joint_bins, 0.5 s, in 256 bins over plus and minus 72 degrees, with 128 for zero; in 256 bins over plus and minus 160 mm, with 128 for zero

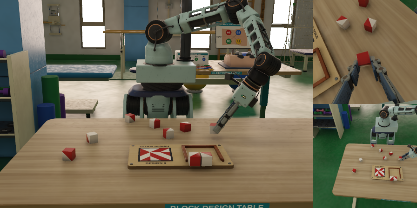R joints -69 71 -51 84 31 72 124, 426 209 52, -18 -50 -85, -95 33 1, 31. Torso joints 376. Base. Camera 1600 -66 446, -97 3 -26, 3 100 1

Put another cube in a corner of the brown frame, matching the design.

161 92 142 155 153 102 66 37 128 128 128 128
